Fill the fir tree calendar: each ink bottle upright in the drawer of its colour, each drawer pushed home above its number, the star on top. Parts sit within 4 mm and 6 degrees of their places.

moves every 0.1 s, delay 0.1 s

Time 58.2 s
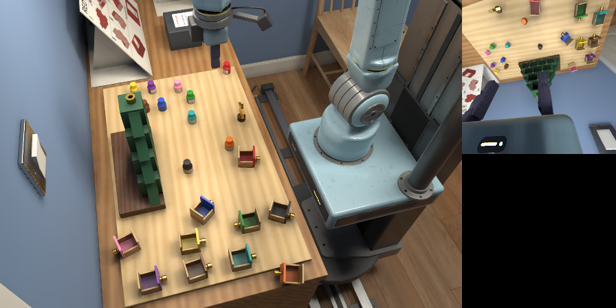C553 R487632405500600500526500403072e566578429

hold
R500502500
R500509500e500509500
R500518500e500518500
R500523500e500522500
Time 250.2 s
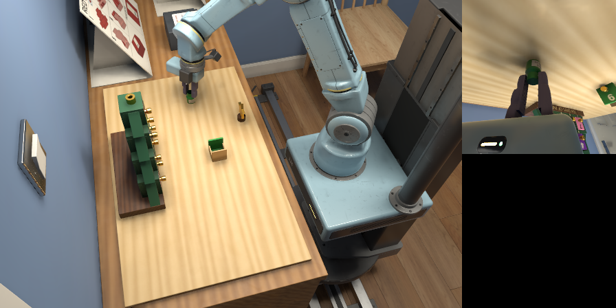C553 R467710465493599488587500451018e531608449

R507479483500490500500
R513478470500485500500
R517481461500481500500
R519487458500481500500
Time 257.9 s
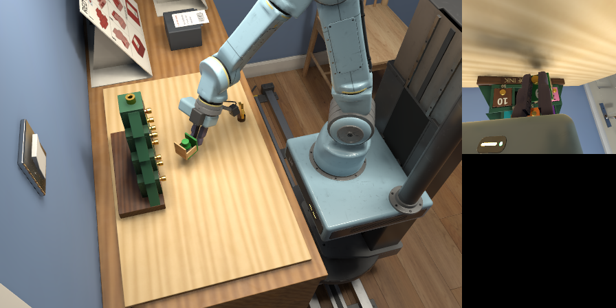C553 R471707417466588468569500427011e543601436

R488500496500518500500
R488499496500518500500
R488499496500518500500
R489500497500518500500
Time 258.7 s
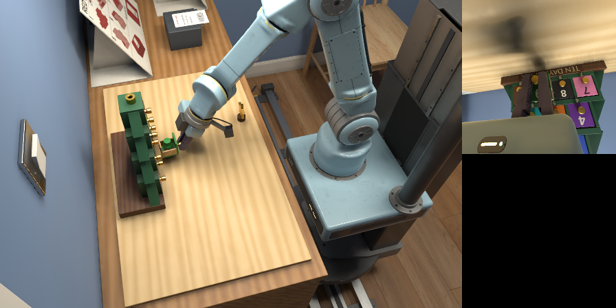C553 R462707414454588488524500403011e541602423

R495500499
R497500500500501500500
hold
hold
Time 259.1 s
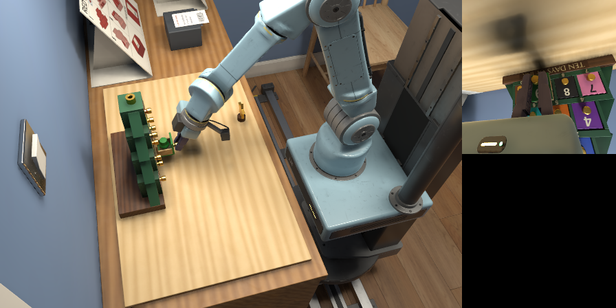C553 R460707414454588490521500402011e540602421

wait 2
R499501499499500500500
R497501499
R496500499
R495499498
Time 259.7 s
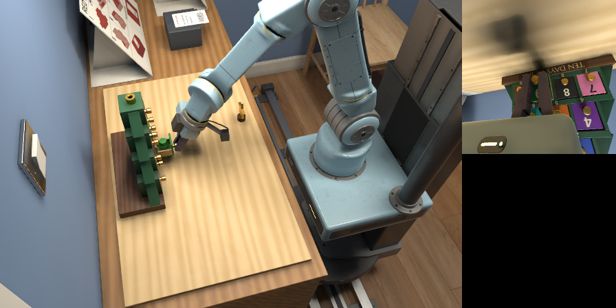C553 R459707414454588489521499402011e539603422

R494499498
R494500499
R495500499
R495500499
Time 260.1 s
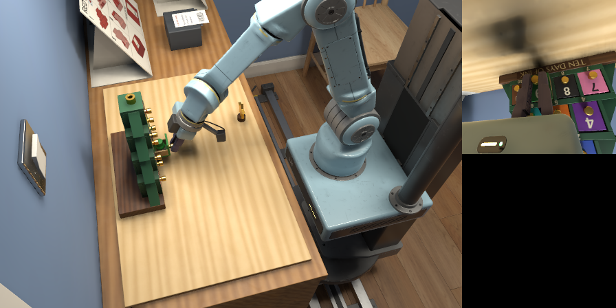C553 R457707413454588489521499402011e538603421

R494500499
R494500498
R495500498
R495500498
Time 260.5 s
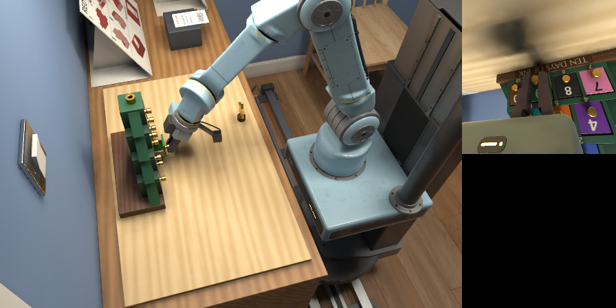C553 R454707412454588489521499402011e536604420

R494500499
R494500498
R495500498
R495500499
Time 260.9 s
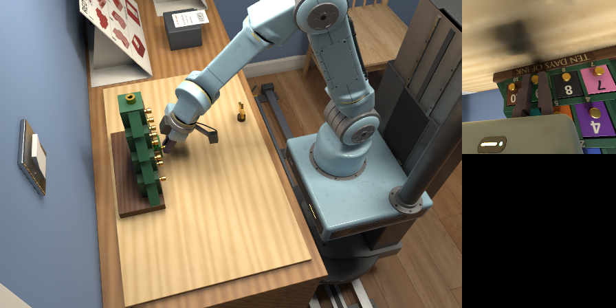C553 R452708412454588489521499402011e534605419

R494499499
R494499499
R495500498
R496500499
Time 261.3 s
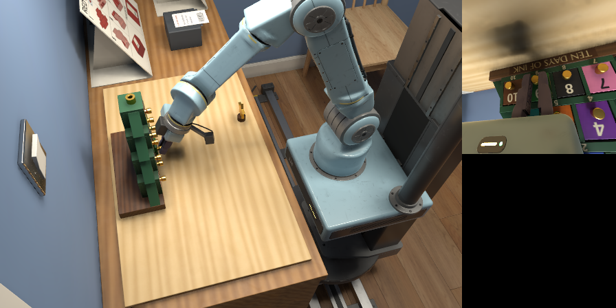C553 R450707411454588489521499402011e533606418

R497500499
R497500499
hold
R498500500
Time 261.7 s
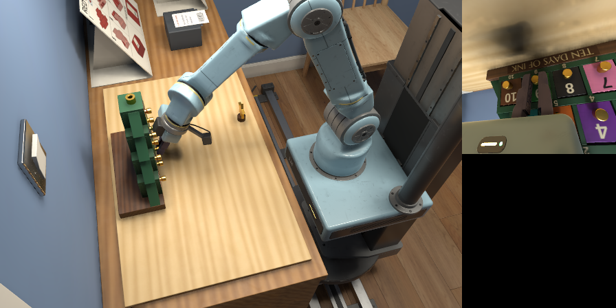C553 R448708411454588489521499402011e532606418

R499499500
hold
R500500500
hold
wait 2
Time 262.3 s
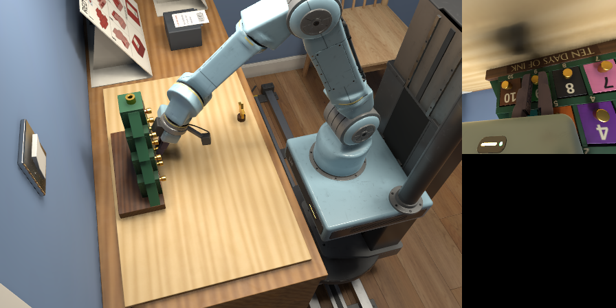C553 R448708411454588489521499402011e532606418

hold
hold
R500499500500500500510
hold
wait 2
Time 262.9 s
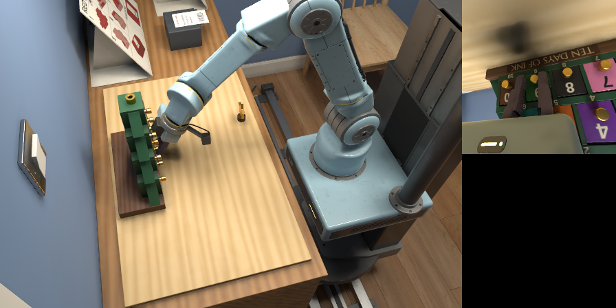C553 R448707411454588489521499402021e532606418

hold
R502501499
R505500499
R510498501500499499500
R516498504500497499500
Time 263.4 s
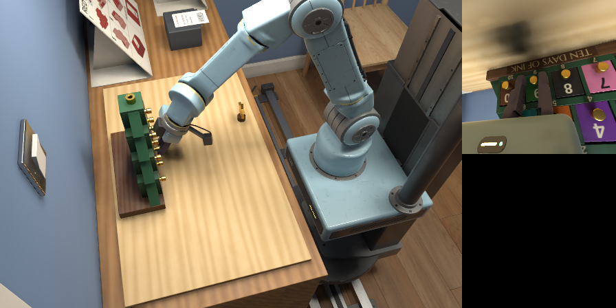C553 R450707410455588489522499402021e533605418

R520497507501491498500
R521496509502486496496
R521496511502484495500
R521496512502482495500
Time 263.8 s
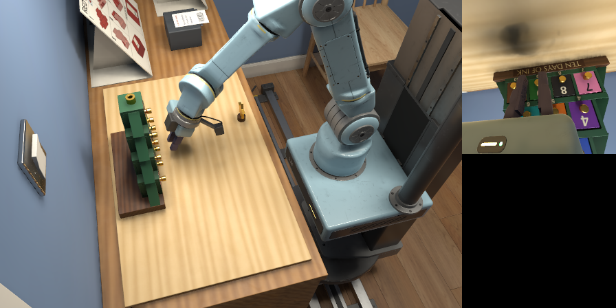C553 R461705415463591482542499409017e539603425

R521495513502482495500
R521495513503483495500
R520495513503483495500
R520495514503483495500
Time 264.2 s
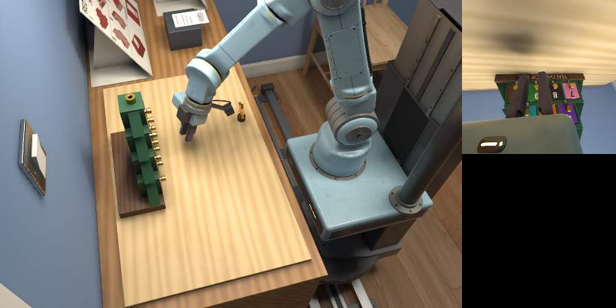C553 R469703420473594478562499421017e543601429

R519495515504483496500
R520495515504482497500
R520495515504483497500
R519495515504483496500
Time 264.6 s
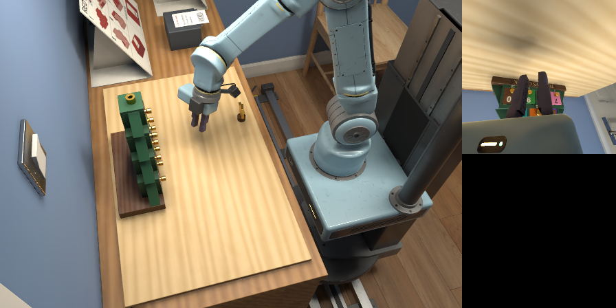C553 R477701426484596478580500440017e548599432

R519495515505483497500
R518495515505483498500
R520494516505483498500
R519495516505483497500
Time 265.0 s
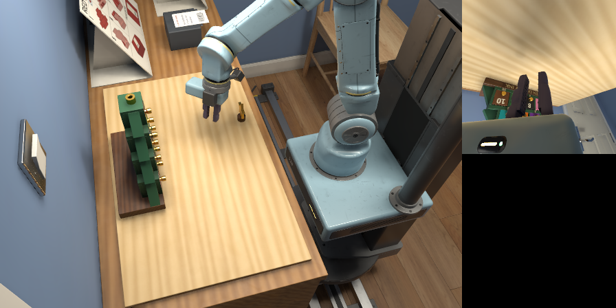C553 R486699433493598483593500463017e553598433

R519496516505482498500
R518496516505482499500
R518496516505483499500
R519497516505483499500
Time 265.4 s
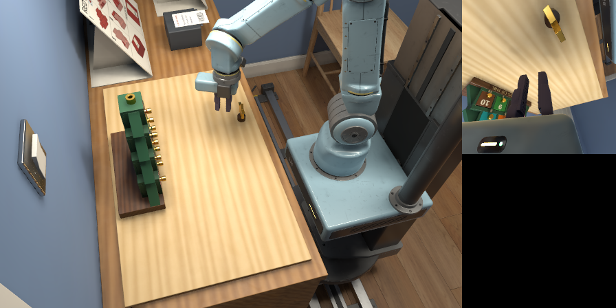C553 R494697440499599489599500489017e559597434

R519498517505483500500
R518499517505483500500
R517502515505484500500
R514505512505485501500
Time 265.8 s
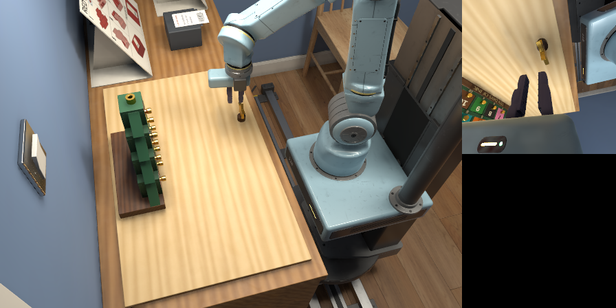C553 R502697447501600497599500514017e565596434

R509506508503489501500
R504505504502494500500
hold
R500501500
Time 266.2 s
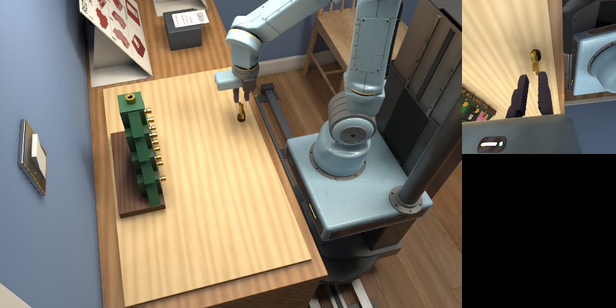C553 R504699449500600500597500525017e566596434

hold
hold
R500506500
R501513499
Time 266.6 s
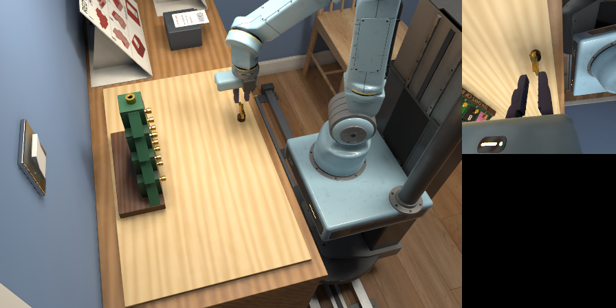C553 R504700449500600500597500525017e565596434

R501521499500499500500
R501525499
R499521500
R500513500500500501495
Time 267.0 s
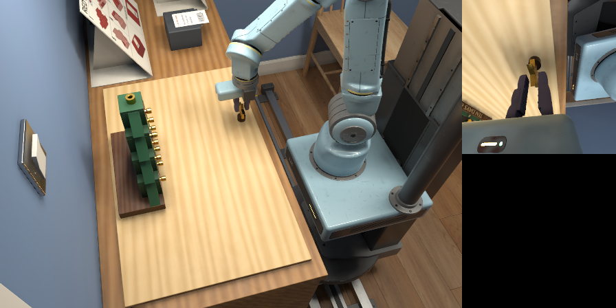C553 R504709449500600500597500526017e558597435

R498506500
R496502499
hold
hold
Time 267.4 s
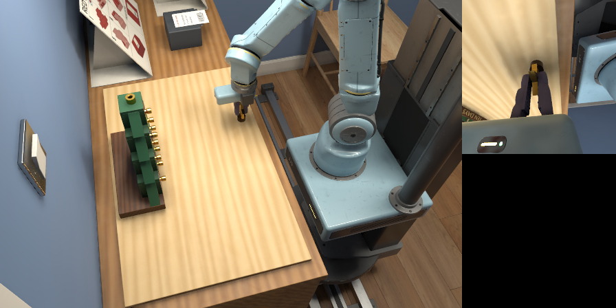C553 R503711449499600500597501526012e556598435

R500500500500500500488
hold
hold
hold
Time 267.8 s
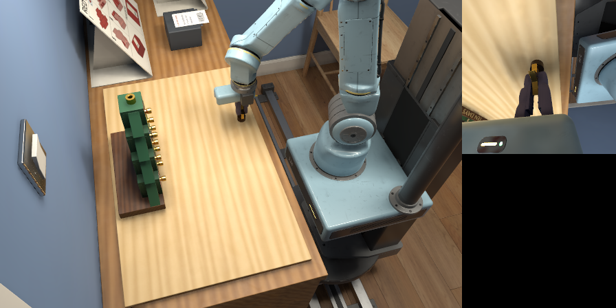C553 R503711449499600500597500526008e556598435

R500499500
R500491500
R500479500
R500464500
